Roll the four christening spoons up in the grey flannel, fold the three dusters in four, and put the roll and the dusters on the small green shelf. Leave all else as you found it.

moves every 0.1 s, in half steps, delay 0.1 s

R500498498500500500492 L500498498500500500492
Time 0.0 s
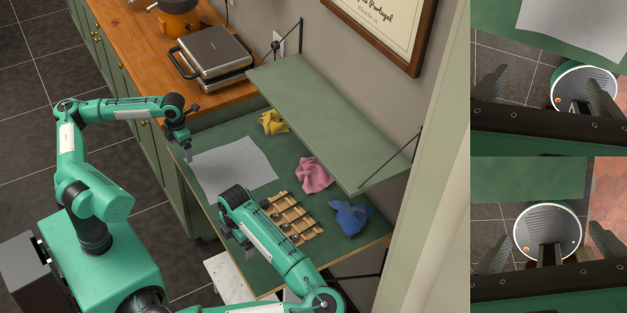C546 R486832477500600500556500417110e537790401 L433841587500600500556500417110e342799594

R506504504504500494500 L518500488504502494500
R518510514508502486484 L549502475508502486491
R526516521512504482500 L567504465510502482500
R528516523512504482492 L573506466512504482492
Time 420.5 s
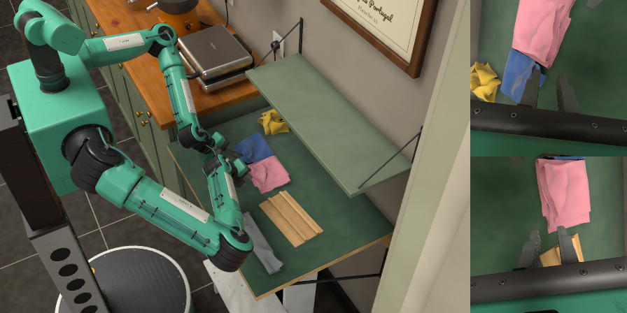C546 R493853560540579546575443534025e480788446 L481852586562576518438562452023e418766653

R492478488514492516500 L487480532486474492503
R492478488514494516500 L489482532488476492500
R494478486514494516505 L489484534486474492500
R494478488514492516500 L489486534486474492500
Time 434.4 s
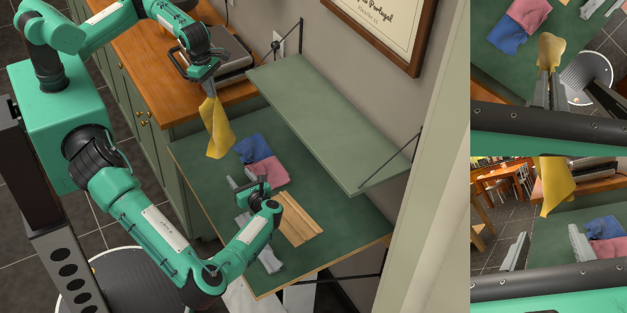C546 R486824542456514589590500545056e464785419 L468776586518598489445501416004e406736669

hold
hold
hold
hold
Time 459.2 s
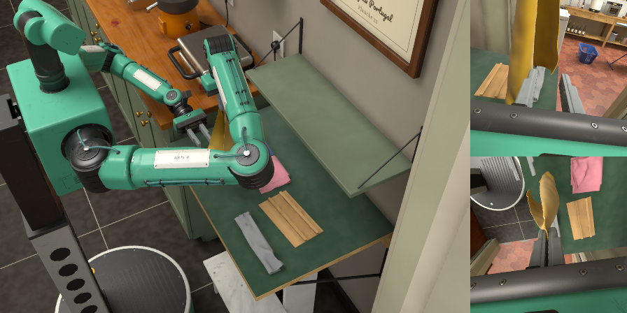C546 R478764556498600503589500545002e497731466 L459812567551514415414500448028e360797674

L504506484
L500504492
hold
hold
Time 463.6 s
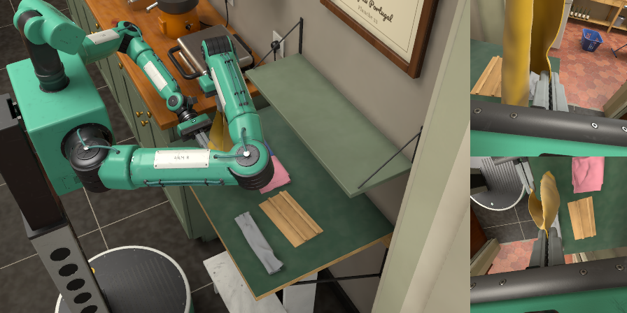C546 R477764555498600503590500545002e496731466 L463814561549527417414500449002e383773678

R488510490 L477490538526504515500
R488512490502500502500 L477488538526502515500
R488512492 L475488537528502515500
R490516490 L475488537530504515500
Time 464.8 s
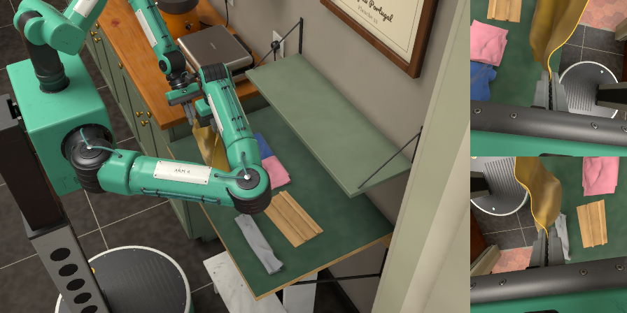C546 R472780548496600509589500545002e495741455 L449806586527581449411500454002e390700669

R492534496502500502500 L488492518520502510500e498498500
R492534494 L488492518520500510500e498504502
R492534496502500500500 L488492516520500508500e500506504
R492534496 L488494514518500508500e504508502
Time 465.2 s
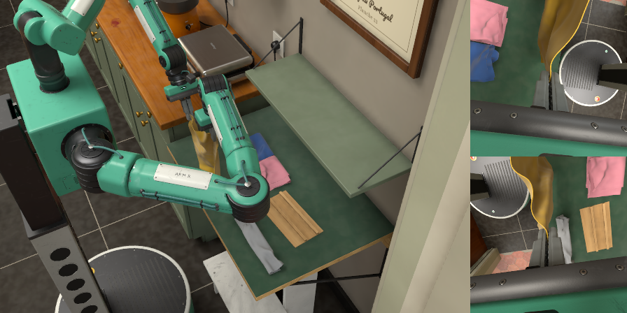C546 R470788547495599510589500545002e494746453 L446805591519590462411500455002e389698669

R492536496502500500500 L490494514518500510500e508510500
R492536498 L492494512518500508500e510510498
R494536498502500502500 L492494510518500508500e514512498
R494536498 L492496508520502510500e520514496
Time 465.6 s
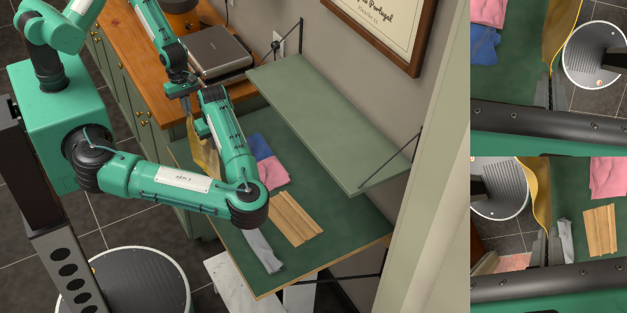C546 R469797547495599511589500545002e494750451 L445803594513596475411501454002e389699669

R494536496 L496496504520502508500e524514493
R496526498502500500500 L498496500514500506500
hold
R496500500 L496498500
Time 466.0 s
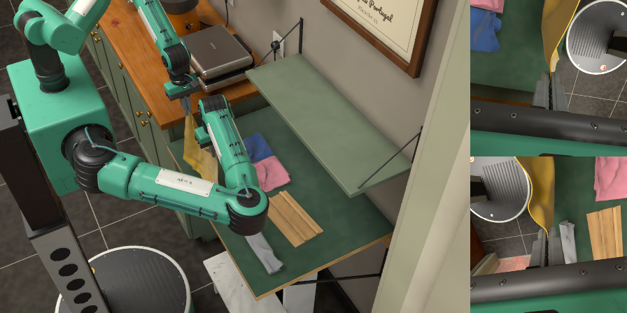C546 R469804546494599512589500545002e493754450 L444803596507599488411501455002e394701668

hold
hold
hold
hold
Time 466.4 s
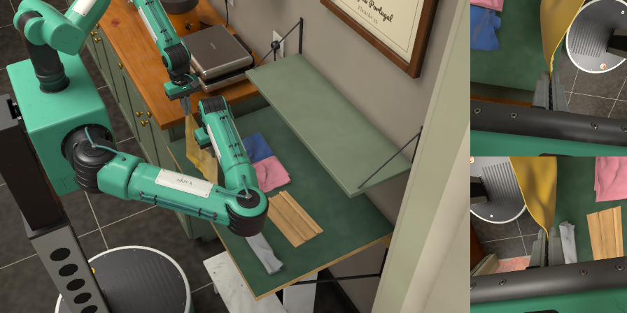C546 R468805546494599513590500545002e493754450 L444803596507599488411501455002e394701667

R500498502 L498500500
hold
hold
hold
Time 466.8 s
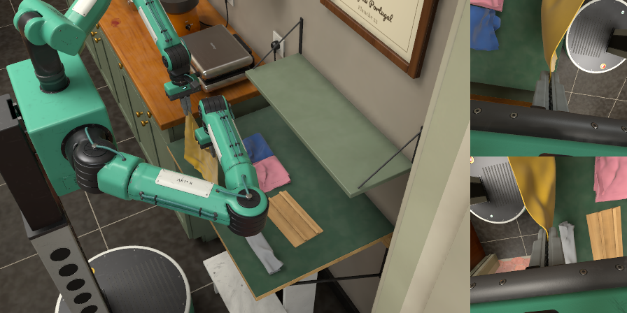C546 R469805546494599513590500545002e493754450 L444803596507599488411500455002e394701668

hold
hold
hold
hold
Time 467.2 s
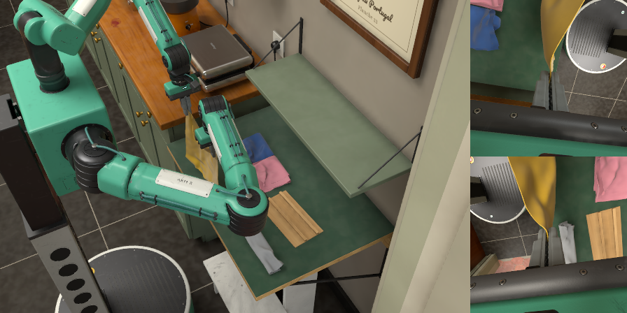C546 R469804546494599513590500545002e493754450 L444803596507599488411500455002e394701668

hold
hold
hold
hold
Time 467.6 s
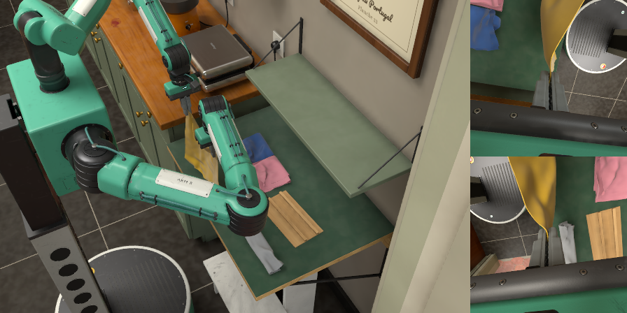C546 R469804546494599513590500545002e493754450 L444803596507599488411500455002e394701668

hold
hold
hold
hold
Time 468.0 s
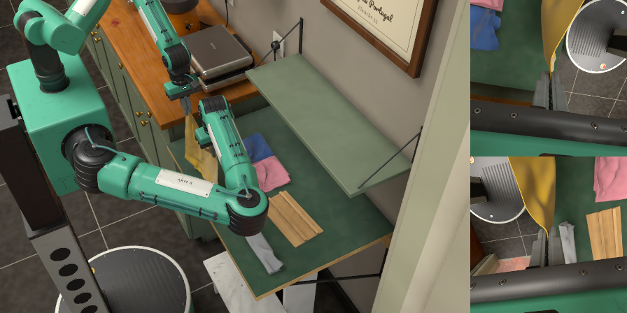C546 R469804546494599513590500545002e493754450 L444803596507599488411500455002e394701668

hold
hold
hold
R496510496500500498500 L494510502500500498500
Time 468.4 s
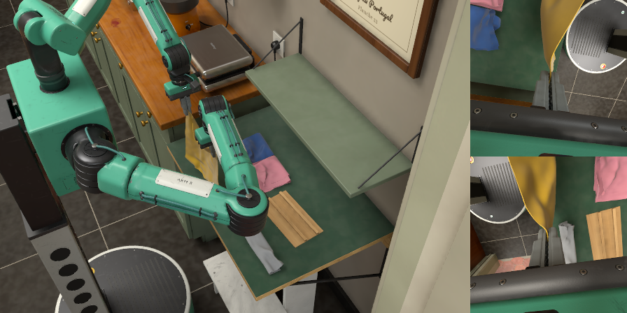C546 R469804546494599513590500545002e493754450 L444803596507599488411500455002e394701668

R496522494502500496500 L492522502502500496500
R496526494502500496500 L494528502502500496500
R498530496502500496500 L496530502502500494500e510534510
R506532502504500492500 L504532504504500492500e508548520
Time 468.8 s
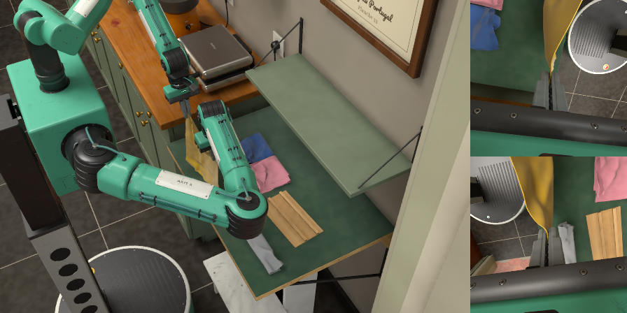C546 R468809546496599514590498545002e492756449 L443807596509599489411503455002e395703668

R514534508504500490500 L512534508504500490500
R524536513504500490500 L522536512504500490500
R530538517506500488500 L528538515506500488500e516542504
R534540519506500488500 L536540517506500488500e512558512
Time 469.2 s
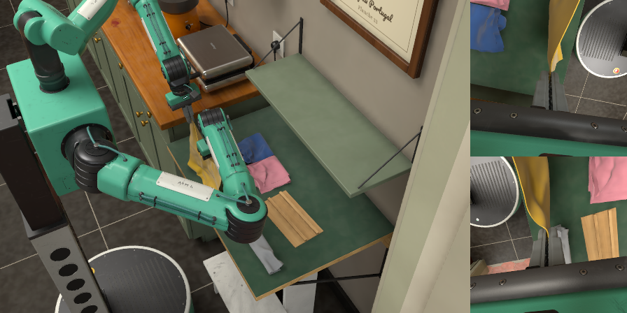C546 R472816547502599516589491544002e491760448 L446815598515599492411509455002e397711670

R538542521506500488500 L540542521506500488500
R542544523506500488500 L542544523506500486500
R545546525506500486500 L546546523506500486500e514554502
R547544525506500486500 L548544523506500486500e508566508
